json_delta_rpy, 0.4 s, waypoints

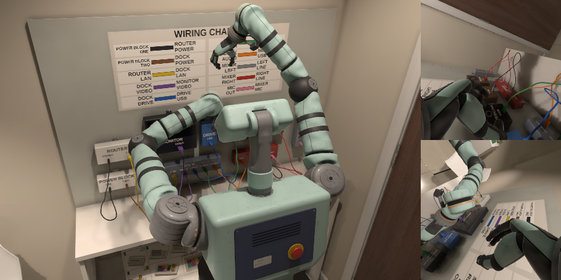R 524 -82 620, 45 -30 -84, 28 94 -18, 31, tips 13 17 105, 17 61 105, 4 61 105. L 530 -102 346, 48 0 -88, -1 100 -1, 33, tips 13 -8 92, 13 -71 92, 6 -37 62. Base. Camera -510 346 921, 82 -30 -48, -34 -94 1

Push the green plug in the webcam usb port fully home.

{"right": {"position": {"x": 0.4, "y": 1.2, "z": -0.1}, "rotation": {"roll": -0.1, "pitch": 0.0, "yaw": 0.0}, "thumb": {"thumb_x": 0.2, "thumb_y": -0.7, "thumb_z": -0.7}, "index": {"index_x": 0.1, "index_y": 0.4, "index_z": 0.4}}, "left": {"position": {"x": -39.3, "y": 81.2, "z": 41.4}, "rotation": {"roll": 0.3, "pitch": -1.2, "yaw": -0.5}, "thumb": {"thumb_x": 0.2, "thumb_y": -0.1, "thumb_z": 0.0}, "index": {"index_x": 0.2, "index_y": -0.6, "index_z": -0.6}, "middle": {"middle_x": 0.0, "middle_y": 0.0, "middle_z": -0.7}}}
